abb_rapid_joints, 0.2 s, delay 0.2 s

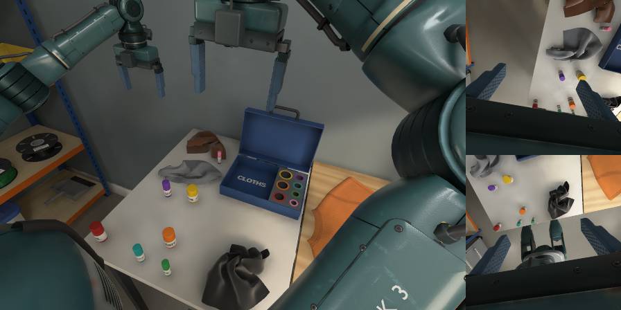R joints 136 27 -92 79 -50 114 -119, 395 -126 453, -1 2 -100, -2 -100 -2, 110. L joints 103 21 -71 44 82 -115 24, 595 229 309, 0 0 -100, 0 -100 0, 110. Torso joints 363. Base. Camera 78 -235 605, 73 24 -64, 35 -93 5
T_ROB_R: MoveAbsJ [136.1,27.1,-92.3,78.6,-50.0,114.0,-118.9], vmax, fine, tool0;
T_ROB_R: g_MoveTo 110.0;
T_ROB_L: MoveAbsJ [103.3,20.8,-71.4,44.4,81.9,-115.1,23.9], vmax, fine, tool0;
T_ROB_L: g_MoveTo 110.0;
Set_torso [363.3];
Set_base [0.0,0.0,0.0];

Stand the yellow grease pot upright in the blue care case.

T_ROB_R: MoveAbsJ [133.6,28.0,-91.9,81.1,-46.6,106.3,-108.2], vmax, fine, tool0;
Set_base [-0.1,0.1,0.0];
